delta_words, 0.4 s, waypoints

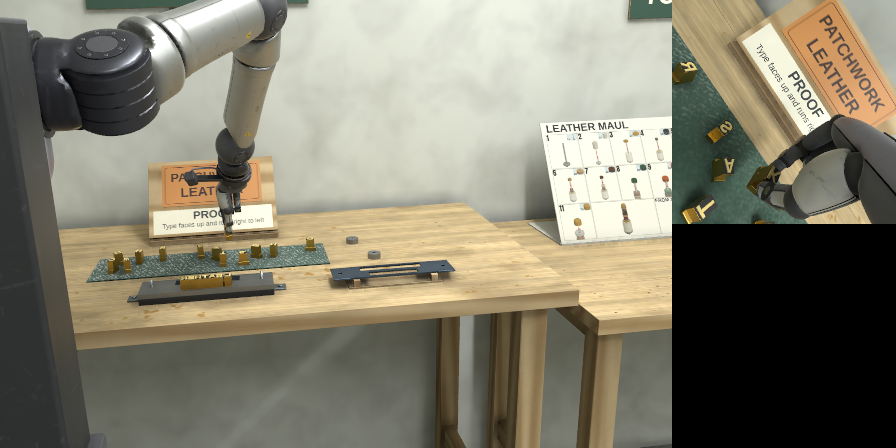R -227 367 1276, 0 100 0, -30 0 95, 5, tips 13 26 104, 13 50 105, 5 37 53, -9 36 47. Base. Camera 435, -1 28 96, 100 3 0

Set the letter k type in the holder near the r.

R left 14 near 42 ccw 40 close 5t501512497i502488496m500500500r500500500 B500500500
